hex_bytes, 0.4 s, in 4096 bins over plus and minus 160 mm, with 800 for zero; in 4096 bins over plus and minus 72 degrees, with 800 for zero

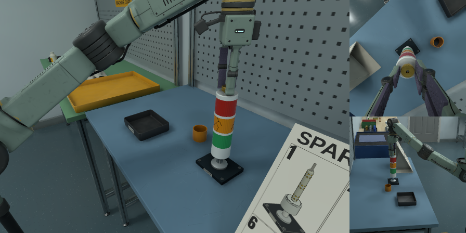R 124 166 452, 0 100 0, 4 0 100, 31. Base. Camera 429, -1 49 87, 100 2 0

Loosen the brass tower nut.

800800800800800800D0F800800800
